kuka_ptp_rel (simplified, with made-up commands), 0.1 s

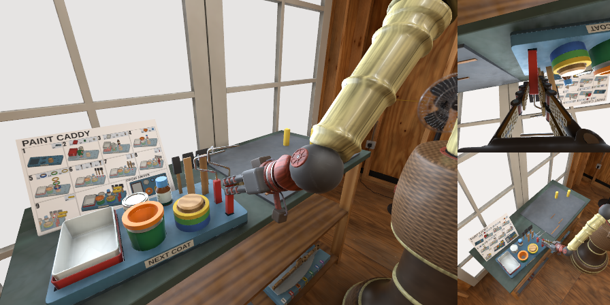R joints -75 47 13 82 -79 59 143, 440 641 977, 86 -3 -51, 10 99 11, 21. Torso joints 264. Base. Camera 46 945 1278, 74 -55 -38, -61 -79 -4

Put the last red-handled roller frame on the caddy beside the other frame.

PTP_REL {A1 0.08, A2 0.10, A3 0.01, A4 -0.09, A5 -0.06, A6 -0.06, A7 0.00}
GRIP(0.0)
